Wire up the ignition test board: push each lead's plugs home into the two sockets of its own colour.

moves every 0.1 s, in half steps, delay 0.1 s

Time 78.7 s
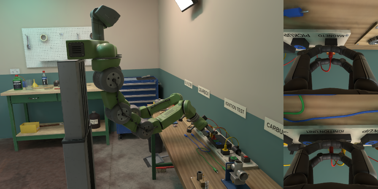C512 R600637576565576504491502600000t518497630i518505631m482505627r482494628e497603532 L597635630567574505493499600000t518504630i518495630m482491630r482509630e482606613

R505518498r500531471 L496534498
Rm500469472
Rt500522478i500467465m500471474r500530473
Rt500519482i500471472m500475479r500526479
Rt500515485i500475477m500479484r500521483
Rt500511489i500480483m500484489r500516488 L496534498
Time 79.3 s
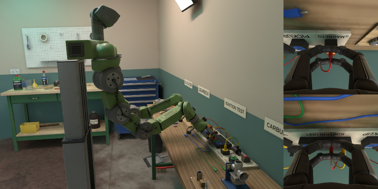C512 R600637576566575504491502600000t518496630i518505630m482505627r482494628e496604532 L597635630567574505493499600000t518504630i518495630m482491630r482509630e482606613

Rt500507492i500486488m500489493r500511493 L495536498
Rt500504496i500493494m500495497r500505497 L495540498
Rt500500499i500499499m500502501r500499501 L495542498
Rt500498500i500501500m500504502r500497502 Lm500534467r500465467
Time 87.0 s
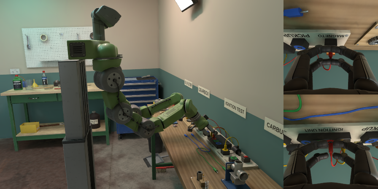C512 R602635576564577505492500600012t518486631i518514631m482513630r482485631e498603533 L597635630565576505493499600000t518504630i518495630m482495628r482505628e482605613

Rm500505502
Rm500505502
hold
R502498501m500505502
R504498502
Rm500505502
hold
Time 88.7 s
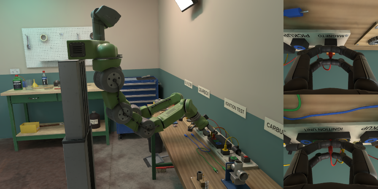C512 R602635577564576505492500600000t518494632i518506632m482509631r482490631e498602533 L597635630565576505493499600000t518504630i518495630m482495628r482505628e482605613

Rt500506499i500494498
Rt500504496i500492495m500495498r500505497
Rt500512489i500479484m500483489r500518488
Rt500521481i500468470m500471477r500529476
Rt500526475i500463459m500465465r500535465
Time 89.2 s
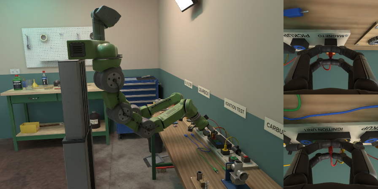C512 R602635577564576505492500600000t518496631i518505631m482509630r482490630e498602533 L597635630565576505493499600000t518504630i518495630m482495628r482505628e482605613

Rt500525476i500464461
hold
hold
R501500498
R499500497
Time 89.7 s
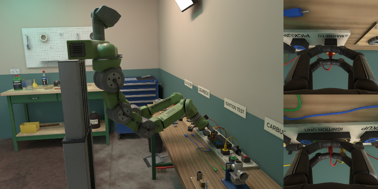C512 R602634577564576505492500600000t518496631i518505631m482509630r482490631e498602533 L597635630565576505493499600000t518504630i518495630m482495628r482505628e482605613

R499500497m500465465
R499500497
hold
hold
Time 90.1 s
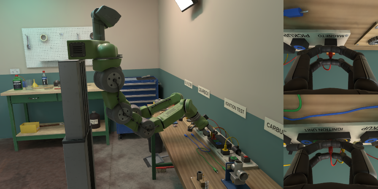C512 R602634577564576505492500600000t518496631i518505631m482509630r482490631e498603533 L597635630565576505493499600000t518504630i518495630m482495628r482505628e482605613

R499508497
R497514497
R498520495
R498528495
R498534495
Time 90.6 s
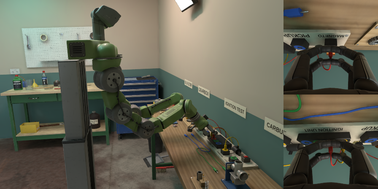C512 R602635577565575506492499600000t518496631i518505631m482509630r482490631e497603532 L597634630565576505493499600000t518504630i518495630m482495628r482505628e483605613

R496540494 Li500535464m500530471
R497546492
R499550493 Lr500469470
Rm500466466
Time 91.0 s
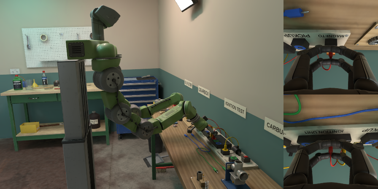C512 R601636576566574507492499600000t518496631i518505631m482509630r482490630e496604532 L596634630565576505493499600000t518504630i518495630m482495628r482505628e483605613

Rr500536465
Rm500466467 Lm500530470
hold
R500544496t500521480i500467467m500468472r500533471
R500548496t500518483i500471473m500472477r500530476
R501554494t500514487i500476479m500476483r500526482
Rt500510491i500481485m500481488r500521487
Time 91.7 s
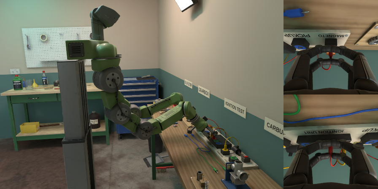C512 R601636576567574507492498600000t518496630i518505631m482508629r482490630e496604532 L596634630565576505493499600000t518504630i518495630m482495628r482505628e483605613

R501550494t500506494i500487490m500486493r500516492
R500538496t500502497i500494495m500492498r500509497
R502524496t500499499i500499498m500496501r500505500
R503512499t500499500i500500499
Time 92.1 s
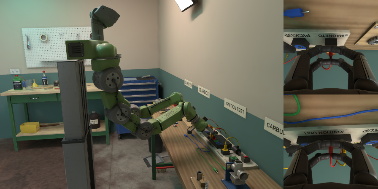C512 R601636576567574506492499600000t518494630i518505630m482509628r482490629e496604532 L596634630565576505493499600000t518504630i518495630m482495628r482505628e483605613

R504502500t500499499
R506496501t500500499
R506494501
Rt500505497i500492495m500490495r500511495
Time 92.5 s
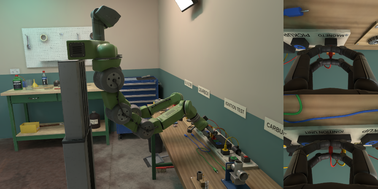C512 R601636576565576505492500600000t518492629i518506630m482508630r482490631e497603532 L597634630565576505493499600000t518504630i518495630m482495628r482505628e483605613

Rt500515488i500479481m500477482r500525481
Rt500523480i500469467m500467468r500534467
Rt500523480i500468466m500466465r500536464
R500500500500500500500t500523481
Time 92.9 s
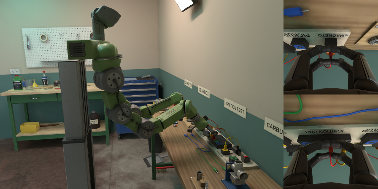C512 R601636576564576506492500600000t518495627i518505628m482508631r482490631e497603532 L597634630565576505493499600000t518504630i518495630m482495628r482505628e483605613

Rt500523481i500467467
R500500500t500523480i500466466
Rt500523480
R500500500500500500500i500465465
Rt500524479
Ri500465464
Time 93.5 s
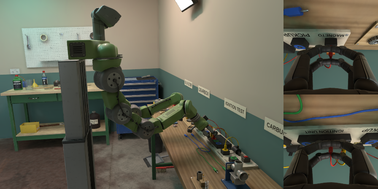C512 R601636576565576506491499600000t518496629i518505630m482509631r482491631e497603532 L597634630565576505493499600000t518504630i518495630m482495628r482505628e482605613

hold
Rt500524478i500464463
Rt500521482i500468469m500469470r500532469 Lt500479481i500532470m500526475r500473475
Rt500507492i500484486m500484486r500517485 Lt500493492i500515487m500512490r500488490
Rt500490500i500506498m500504498r500497497 Lt500510501i500493498m500492500r500508500
Rt500485502i500514500m500510500r500490499 Lt500515502i500486501m500486503r500514503
R498498499i500514502m500513501r500489501 Lt500512502r500517504
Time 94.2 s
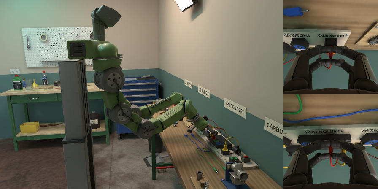C512 R601636576564576506491500600005t518488629i518509628m482509628r482489629e497603532 L597635630565576505493499600005t518512630i518491628m482490628r482509628e482605613

Rt500493501m500514503r500491502 Lm500491503r500514504
Rm500512503r500497501 Lr500505501
Rm500509502 Lr500499500
hold
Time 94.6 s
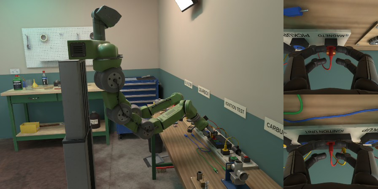C512 R601635576565576506491499600021t518481630i518518631m482521630r482481631e497603532 L597635630565576505493499600021t518519631i518482631m482481631r482521631e483605613

hold
Rm500503502
hold
Rm500502502
Rm500501502
R494496499499502502500m500501502 L494494499
R486486498m500500502 L484488497
R468466499499502502500m500499501 L469478497
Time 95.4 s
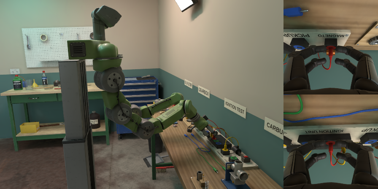C512 R600635576564577506492500600022t518481630i518519631m482522632r482481631e496603532 L596634630565576505493499600021t518519631i518481631m482481631r482519631e481606613

R447446496503504503500m500497499 L454466495
R443434496513514506500 L450450495505506502500
R452434499524526511500 L451442498516514509500
R466438507532532516500m500499499 L462442501524520515500
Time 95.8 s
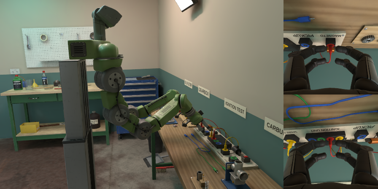C512 R590624576562578506499493600022t518481630i518519631m482520631r482481631e493603531 L587626630564576506496496600021t518519631i518481631m482481631r482519631e476605612

R476444515536532518500 L474450504528524517500
R481450527537532521500 L479456513529526519500
R483458538539532522500 L477462523530524520500
R483464549539530522500 L475468531530524520500
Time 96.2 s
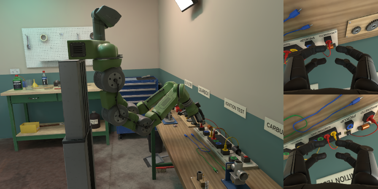C512 R585613581553583514525469592022t518481630i518519631m482519631r482481631e497596534 L581616632556582511515477596021t518519631i518481631m482481631r482519631e480601613

R483474554536528523500 L475474537530524520500
R486480557538528523500 L478480540531522523500
R490488557537528525500 L479486541531522525500
R493496554536526527500 L482492540529522524500
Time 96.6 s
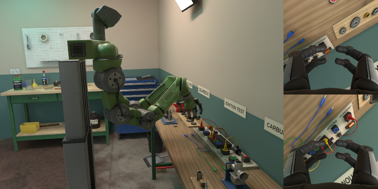C512 R582608593543586526550453572022t518481630i518519631m482519631r482481631e501591538 L576611641545586522536460584021t518519631i518481631m482481631r482519631e484597614

R494502552536524527500 L482492540529520524500
R495510546536526527500 L482494540530520526500
R496516540535526529500 L483494538528520526500
R496526533535524531500 L486496537527520527500
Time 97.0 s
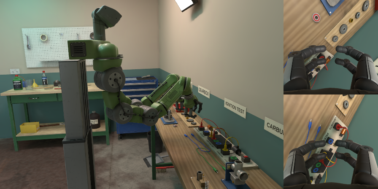C512 R581609605532585541572450547022t518481630i518519631m482519631r482481631e504588539 L572610650533588534557452567021t518519631i518481631m482481631r482519631e488596615

R499530526533524530500 L486496536527520527500
R503536519532526532500 L488496536527520527500
R501538512532526532500 L486498536526520529500
R502540505531526534500 L487496534525520528500
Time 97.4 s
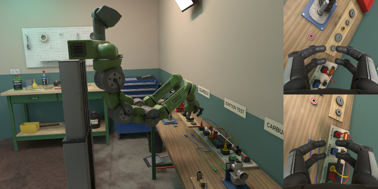C512 R581615611523581554588459524022t518481630i518519631m482519631r482481631e505589537 L570610658523586545573454550021t518519631i518481631m482481631r482519631e490595616

R502542501529524533500 L488496532525520528500
R504540500529526533500 L490496533523518528500
R503540497527526532500 L491498531521518527500
R504542495525522528500 L489500530517516521500
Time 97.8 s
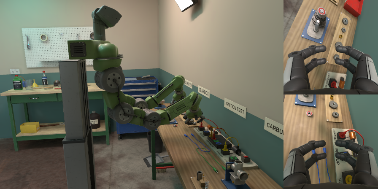C512 R582624612515572568598480499022t518481630i518519631m482519631r482481631e505592534 L567609666512581557588465531021t518519631i518481631m482481631r482519631e493595616

R502542496518518523500 L487500529514512517500
R500536496512514516500 L488500527510508511500
R499530497508508508500 L490500522
R498520499 L492500514
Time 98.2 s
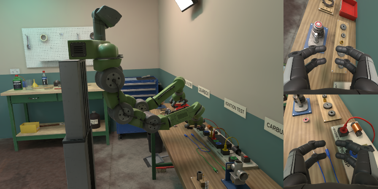C512 R583634612513564575598501483022t518481630i518519631m482519631r482481631e505596531 L565610674508576565595475519021t518519631i518481631m482481631r482519631e493597617

L494498504500500500500
hold
R497498497 L499498497
hold
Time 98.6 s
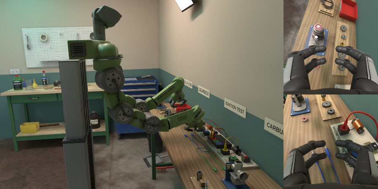C512 R583636612513564576598501482022t518481630i518519631m482519631r482481631e505596531 L565610675508576565595475519021t518519631i518481631m482481631r482519631e493597618

hold
R498498499i500499500
R498502499t500502500i500498500m500498500r500502500
R496506498t500507497i500489495m500489495r500511495
R493512497500498500500t500502500i500498500m500498500r500502500
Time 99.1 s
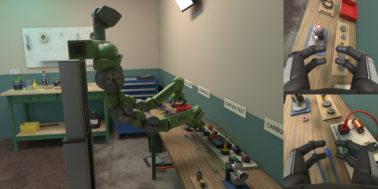C512 R583636612513564576598501482016t518484630i518516630m482517630r482484630e505596531 L565610675508576565595475519021t518519631i518481631m482481631r482519631e493597618

R494518495500496500500t500503499i500494498m500495498r500505498
R494524495498494499500t500511494i500483490m500483490r500517490
R495526498498494499500t500499500i500499500m500499500r500501500
R495522498501496498500t500497503i500506504m500505504r500495504
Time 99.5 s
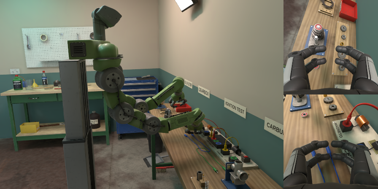C512 R582642612511565576599500486000t518491626i518504625m482507625r482493625e505597531 L565610675508576565595475519021t518519631i518481631m482481631r482519631e493597618

R497516497501498498500i500510506
R497512497
R498506499
hold
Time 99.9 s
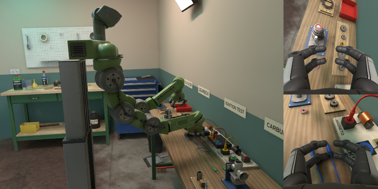C512 R581644612511564576599499487013t518485631i518514631m482513630r482486631e505597531 L564610675508576565595475519021t518519631i518481631m482481631r482519631e493597618

hold
hold
hold
hold
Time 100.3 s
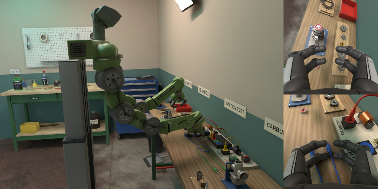C512 R581644612511564576599499487013t518485631i518514631m482513630r482486631e505597531 L564610675508576565595475519021t518519631i518481631m482481631r482519631e493597618

Rm500502501
hold
R499502497m500503501
hold
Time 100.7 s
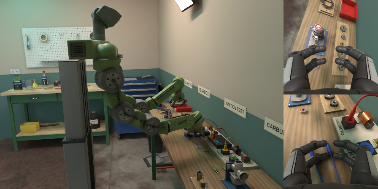C512 R581644612511564576599499487013t518485631i518514631m482513630r482485631e505597531 L564610675508576565595475519021t518519631i518481631m482481631r482519631e493597618

Rt500505500i500495500m500497501r500505500
Rm500496501
Rt500505500i500495500r500505500
Rt500504500i500495500m500495500r500505500
Rt500504500i500495500m500494500r500505500
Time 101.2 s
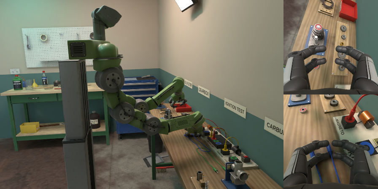C512 R582645612511564576599499487003t518490631i518509631m482510631r482490631e505597531 L565610675508576565595475519021t518519631i518481631m482481631r482519631e493597618

Rt500504500i500495500m500499500r500500499
Rt500504500i500495500m500500499r500500499
Rt500505499i500494499
Rt500505499
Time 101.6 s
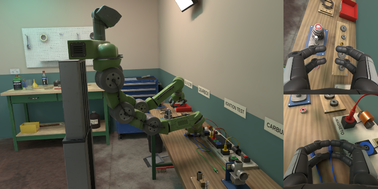C512 R581645612510564576599500487000t518494632i518506632m482509631r482490631e505597531 L565610675508576565595475519021t518519631i518481631m482481631r482519631e493597618

Ri500496498m500499500
Rt500507494i500489492m500491495r500509495
Rt500515487i500476481m500478485r500522485
Rt500523478i500466466m500468471r500532471
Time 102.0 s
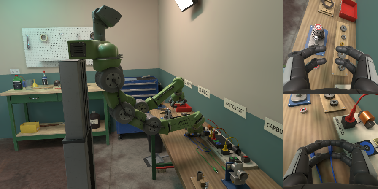C512 R581645612510564576599500487000t518495632i518506632m482509631r482491631e505597531 L565610675508576565595475519021t518519631i518481631m482481631r482519631e493597618

Rt500525475i500464460m500465464r500535465
Ri500464461
hold
Ri500464462
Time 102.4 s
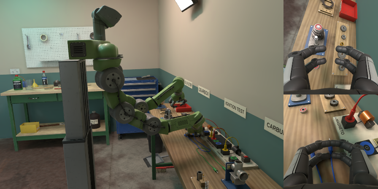C512 R581645612510564576599500487000t518496630i518505631m482509631r482491630e505597531 L565610675508576565595475519021t518519631i518481631m482481631r482519631e493597618

hold
Rm500466465r500532469
hold
R496494498
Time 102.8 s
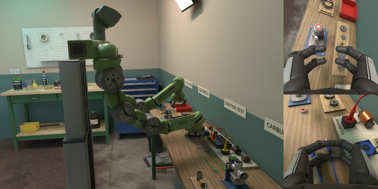C512 R581645612510564576599500487000t518496630i518505631m482507630r482494629e505597531 L565610675508576565595475519021t518519631i518481631m482481631r482519631e493597618

R496480498
R497460497500498500500 L499498493
R499434493497496497500t500523479i500466465m500468468r500530472 L503496479
R496420479494492493500t500521481i500468469m500470472r500528475e502490495 L513494460502500501500
